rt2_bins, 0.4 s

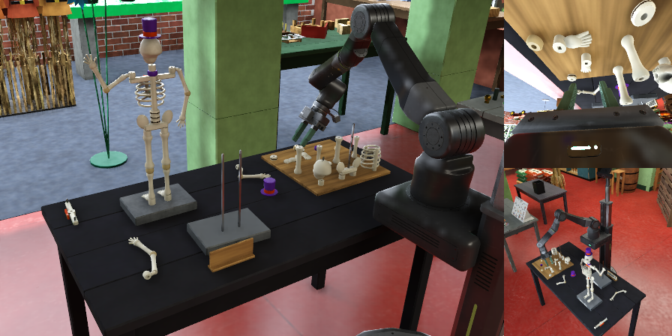R 674 -26 93, 5 60 -80, -100 9 0, 43. Base. Camera -631 1096 814, 74 -52 -44, -56 -83 3

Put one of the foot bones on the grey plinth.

0 128 128 96 128 130 134 155 128 128 128
